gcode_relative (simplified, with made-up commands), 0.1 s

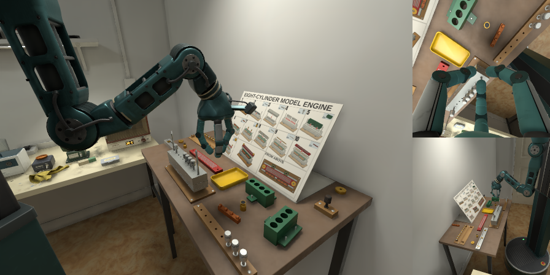R 285 -248 170, -2 1 -100, -85 53 2, 20, tips 0 -19 152, 16 9 152, -16 9 153. Base. Camera -158 -415 395, 85 38 -37, 38 -92 -7

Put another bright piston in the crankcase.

G91 G1 X-22.1 Y-12.7 Z-5.9 A0.0 B-0.2 C-4.3 S19.9
